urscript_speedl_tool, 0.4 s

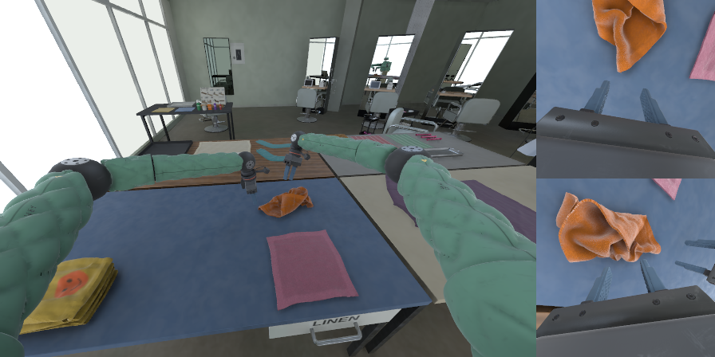R 110 532 808, -25 89 -39, -61 -46 -65, 50. L -66 574 687, 15 99 1, 11 0 -99, 54. Base. Head -7 33. Camera 1476, 0 55 83, 100 0 0

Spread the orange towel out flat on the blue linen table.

speedl(in_tool([-0.002, -0.024, 0.027, -0.21, 0.17, -0.56]), a=5) # right
rq_move(148) # right
speedl(in_tool([0.018, -0.017, 0.033, 0.00, 0.09, 0.00]), a=5) # left
rq_move(138) # left
set_base([0.000, 0.000, 0.000])
set_head([0.00, 0.00])
